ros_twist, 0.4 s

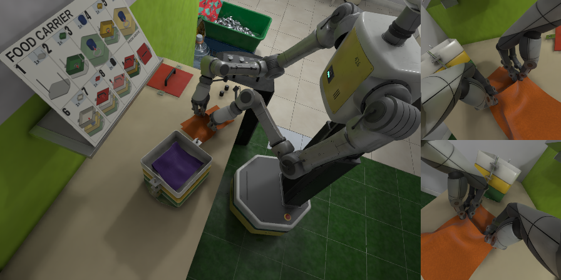R 579 -87 868, -14 10 -98, 45 89 3, 0, tips 18 45 134, 25 55 136, 6 60 134, -11 51 131. L 519 -24 868, 11 -13 -98, -86 -52 -3, 1, tips 17 -39 135, 25 -54 136, 7 -58 136, -11 -51 132. Base. Camera 618 697 1817, -8 -55 -83, -99 -7 14

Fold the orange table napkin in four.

right_twist: {linear: {x: -0.008, y: -0.001, z: 0.111}, angular: {x: 0.01, y: -0.01, z: -0.04}}
right_gripper: {position: 0.000}
right_thumb: {thumb_x: 0.000, thumb_y: 0.000, thumb_z: 0.000}
right_index: {index_x: 0.000, index_y: 0.000, index_z: 0.000}
right_middle: {middle_x: 0.000, middle_y: 0.000, middle_z: 0.000}
right_ring: {ring_x: 0.000, ring_y: 0.000, ring_z: 0.000}
left_twist: {linear: {x: -0.003, y: 0.001, z: 0.111}, angular: {x: 0.00, y: -0.01, z: -0.01}}
left_gripper: {position: 0.000}
left_thumb: {thumb_x: 0.000, thumb_y: 0.000, thumb_z: 0.000}
left_index: {index_x: 0.000, index_y: 0.000, index_z: 0.000}
left_middle: {middle_x: 0.000, middle_y: 0.000, middle_z: 0.000}
left_ring: {ring_x: 0.000, ring_y: 0.000, ring_z: 0.000}
cmd_vel: {linear: {x: 0.000, y: 0.000}, angular: {z: 0.000}}
